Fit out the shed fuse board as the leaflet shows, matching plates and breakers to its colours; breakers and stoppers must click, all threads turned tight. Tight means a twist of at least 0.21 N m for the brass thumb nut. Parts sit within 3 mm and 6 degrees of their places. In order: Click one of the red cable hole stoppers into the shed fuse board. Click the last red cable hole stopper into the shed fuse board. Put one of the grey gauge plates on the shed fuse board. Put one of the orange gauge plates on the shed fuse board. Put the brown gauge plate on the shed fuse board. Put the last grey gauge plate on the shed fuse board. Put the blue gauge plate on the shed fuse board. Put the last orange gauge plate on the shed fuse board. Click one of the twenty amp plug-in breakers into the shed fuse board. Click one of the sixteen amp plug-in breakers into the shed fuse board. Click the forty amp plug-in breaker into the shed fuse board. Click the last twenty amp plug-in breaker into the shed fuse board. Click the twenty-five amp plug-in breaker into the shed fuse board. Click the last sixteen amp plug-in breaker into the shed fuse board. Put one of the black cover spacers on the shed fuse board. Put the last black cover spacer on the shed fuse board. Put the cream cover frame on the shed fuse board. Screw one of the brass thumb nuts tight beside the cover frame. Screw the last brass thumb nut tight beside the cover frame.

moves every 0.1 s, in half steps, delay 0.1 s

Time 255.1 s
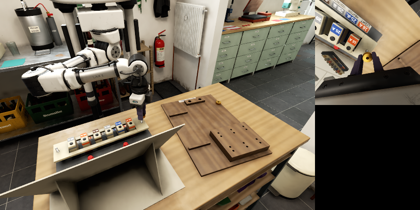C536 R483618390499600500526501597026e394572387

R501506498
R499512496
R499516498
R500514500
R500510500
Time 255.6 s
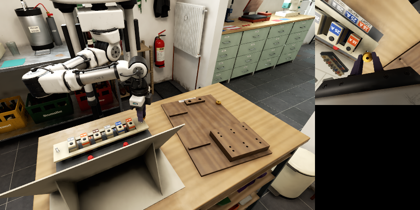C536 R483620390499600500525500597027e394574387

hold
hold
R500498500
R499488502
R499488502
hold
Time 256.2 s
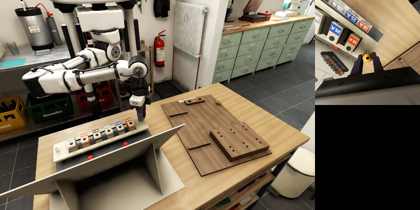C536 R483619390499600500526500597026e394573387

hold
R501498498
R500500500
R499506502
R499512502
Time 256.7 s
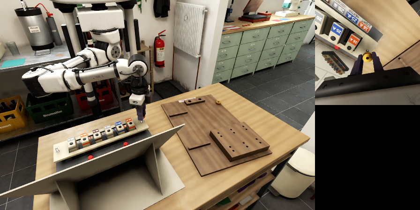C536 R483618390499600500525500597026e394573387

R499514502
R499512502
hold
hold
R499498502e494496500
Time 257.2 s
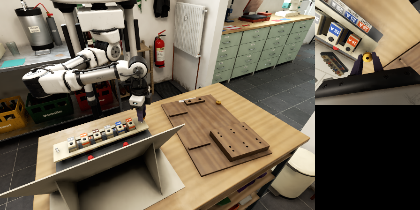C536 R483620390499600499526501597026e394574387

R499488502e500488500
R500486500e498490499
hold
hold
hold
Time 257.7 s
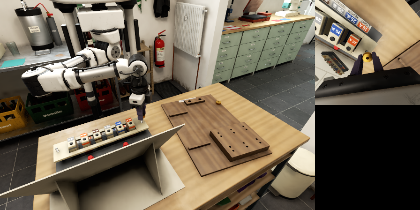C536 R483618390499600500525500597026e394572387

R497506497499500498500
R495510496
R497512497
R500512500
R500508500
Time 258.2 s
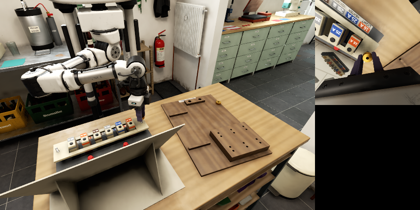C536 R482620390500600499525501597026e393574388

hold
hold
R500498500
R499488502
R499486502
hold
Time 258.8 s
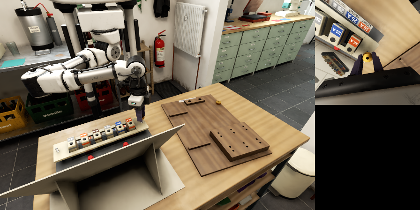C536 R482619390500600499526501597026e393574388

hold
hold
R502506501
R502512501
R500514500
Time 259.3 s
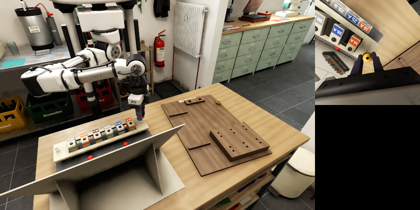C536 R482619390500600499526501597026e393574388

R500512500
R500508500
hold
hold
hold
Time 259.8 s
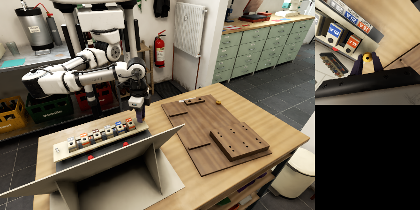C536 R482621390500600499525501597026e393575388

R500508500
R500516500
R500516500
R500510500500506500500
R501506498500544500500e500494500
R501506498500586500500
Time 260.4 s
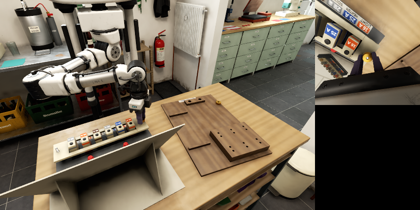C536 R482623390500600499527501596026e393576388

R501506498500606500500
R500506500500608500500e500498500
R500506500500610500500
R501506498500610500500
R501506498500610500500e500498500
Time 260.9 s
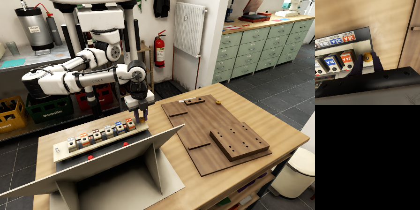C536 R482624390500600499593501538026e393575388

R501506498500610500500
R501506498500610500500
R501506498500608500500e500500500
R501506498500608500500
R501506498500610500500e500496500
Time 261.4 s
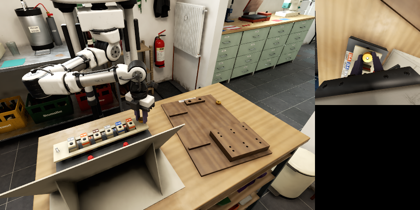C536 R482624390499600499581500442026e393575388

R501506498500610500500
R501506498498610499500e500496500
R501506498498610499500
R501506498501610498500
R501506498501610498500e499498502
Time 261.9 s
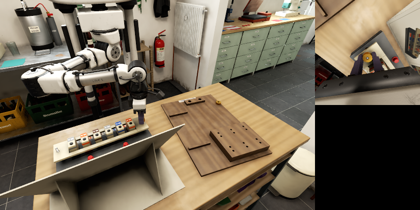C536 R482624390499600499494499400026e393574388

R501506496498610499500
R501506496500610500500
R501506496500610500500e500496500
R501506498498610499500
R501506498498610499500
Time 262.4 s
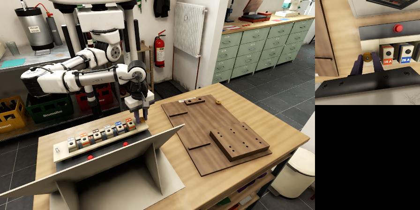C536 R482624390499600500412499452026e393573388

R501506498500610500500e500496500
R501506498500608500500
R501506498500608500500
R501506498500610500500e498498499
R501506498498610499500
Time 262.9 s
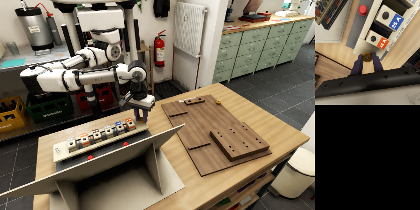C536 R482624390499600500413500549026e393572388

R501506498498602499500
R501506498500566500500e498498499
hold
hold
hold
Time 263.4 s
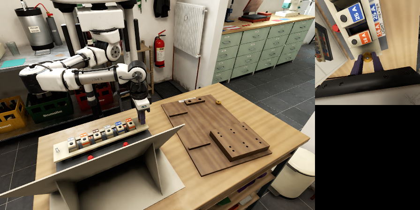C536 R482624390499600500464500593026e393571388

R501506498500500500510
R501506498498500499509
hold
hold
hold
hold
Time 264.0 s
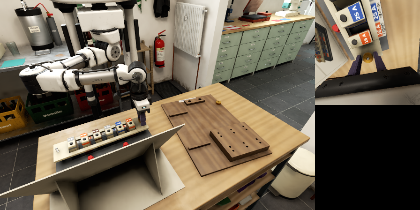C536 R482625390499600499464501593035e392571388

R500498500500494500500
R500500500500456500500
R500500500500412500500e498504499
R500500500500392500500
R500498500500390500500e500500500
